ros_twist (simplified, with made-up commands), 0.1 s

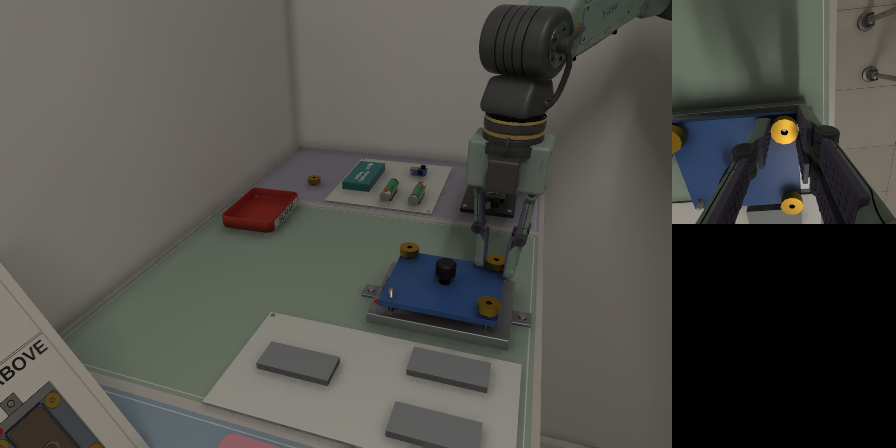R 620 -30 878, 0 0 -100, -96 27 0, 23. Camera 709 532 1204, 17 -87 -46, -98 -18 -3

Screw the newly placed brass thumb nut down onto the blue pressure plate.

twist: {linear: {x: 0.000, y: -0.001, z: 0.000}, angular: {x: 0.00, y: 0.00, z: 0.00}}
gripper: {position: 0.019}
